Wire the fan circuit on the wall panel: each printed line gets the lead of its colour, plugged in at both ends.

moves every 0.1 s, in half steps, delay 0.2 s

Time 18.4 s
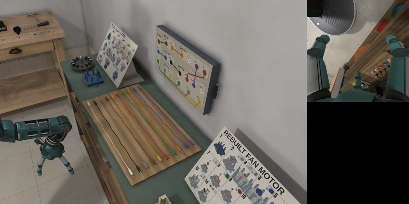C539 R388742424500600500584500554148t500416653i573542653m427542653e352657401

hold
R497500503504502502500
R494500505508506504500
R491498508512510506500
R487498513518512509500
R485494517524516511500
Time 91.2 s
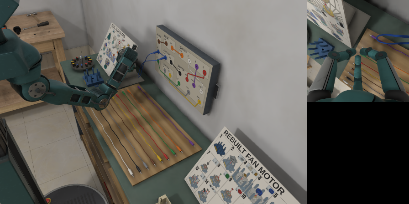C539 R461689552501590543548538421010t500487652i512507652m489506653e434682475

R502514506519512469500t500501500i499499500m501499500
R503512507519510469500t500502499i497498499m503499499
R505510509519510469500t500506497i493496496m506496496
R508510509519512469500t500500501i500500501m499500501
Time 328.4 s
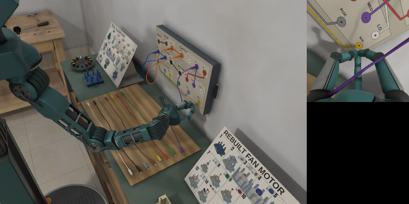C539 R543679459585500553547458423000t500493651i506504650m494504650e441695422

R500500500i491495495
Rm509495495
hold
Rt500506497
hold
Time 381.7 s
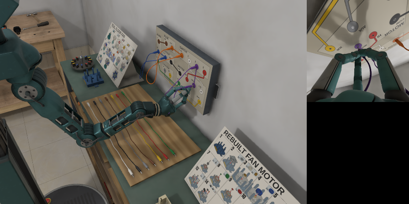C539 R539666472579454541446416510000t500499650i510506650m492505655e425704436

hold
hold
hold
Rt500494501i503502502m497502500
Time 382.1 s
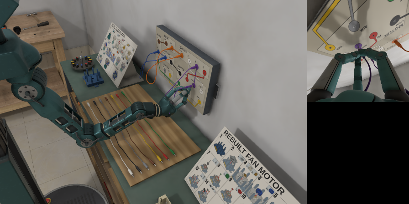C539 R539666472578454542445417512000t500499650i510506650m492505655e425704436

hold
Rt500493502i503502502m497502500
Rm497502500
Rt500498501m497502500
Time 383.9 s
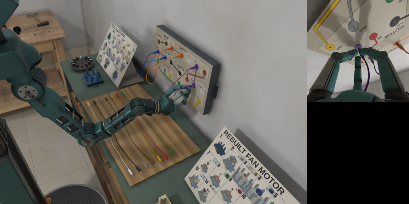C539 R539665472582464544453414517010t500492652i513508652m486508652e427703437

R501490502491500518500
R500492503490498516500
R500496503493498511500
hold
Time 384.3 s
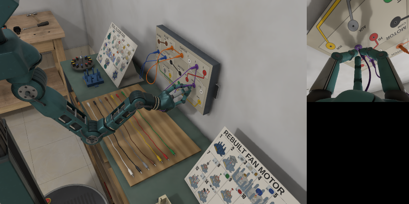C539 R539664473586477546464410523010t500492652i513508652m486508652e431701438

R500500500
hold
hold
hold
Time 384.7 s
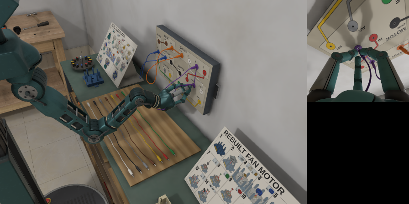C539 R539663473586481547467409524010t500492652i513508652m486508652e433699438

R499500498
R496500498
R496500498
R496500498
R495500497
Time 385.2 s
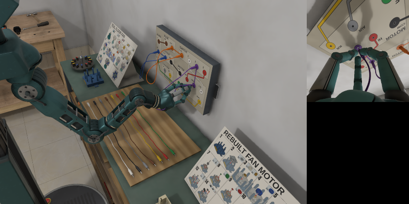C539 R539663473586481547467409524010t500492652i513508652m486508652e433700438

R493500498
hold
hold
hold
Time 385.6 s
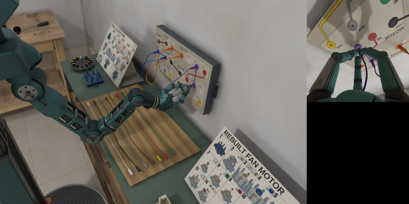C539 R538663472586481547467409524010t500492652i513508652m486508652e432700438

hold
hold
hold
hold
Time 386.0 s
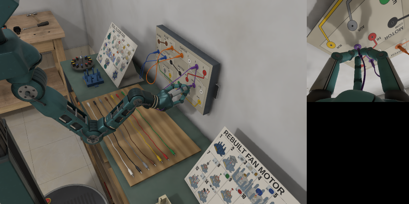C539 R537663472586481547467409524010t500492652i513508652m486508652e432700438

R500498500498500501500t500494500i499500500m501499500
R500496500497500505500
R500494500495500509500
R501492502492500512500
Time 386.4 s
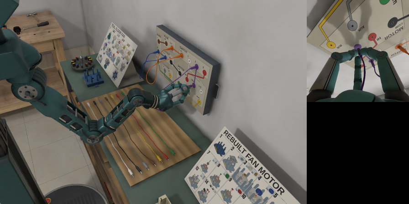C539 R537663472586481547467409524011t500490652i513508652m486508652e432700438

R501494502490500513500
R501492502493500513500
R500494500493500513500
R500494500493500511500
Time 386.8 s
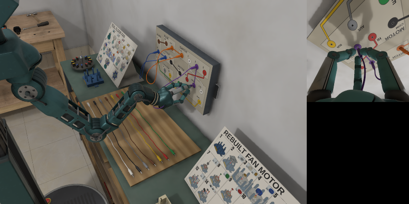C539 R537662472587491548474408529013t500486652i513508652m487508652e436697439

R500498500495500507500i499500501m501499500
hold
hold
hold
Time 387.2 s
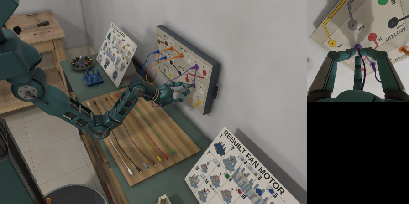C539 R538662472588499548481407533013t500486652i513508652m487508653e440694440

Ri499499499
hold
hold
hold
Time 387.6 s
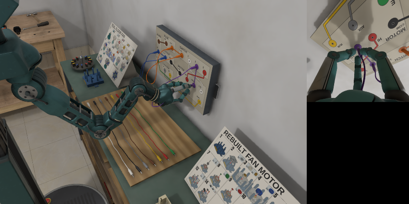C539 R537662472588500548482407533013t500486652i513507653m487507653e440694440

Rt500502500i506503500m494503500
Ri508505500m492505500
Ri508505500m492505500
Ri502501500m498501500
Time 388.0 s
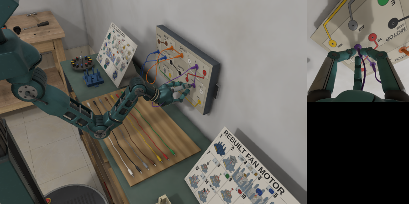C539 R537662472588500548482407533015t500487652i515509653m485509653e440694440

Ri498499500m502499500
hold
hold
hold
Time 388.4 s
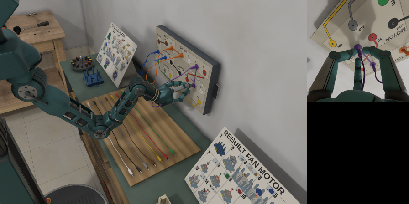C539 R537662472588500548482407533020t500488652i518511653m481511653e440694440

hold
R501498502503498495500
R501498502505498491500
R500500500507498489500
R500498500508500488500
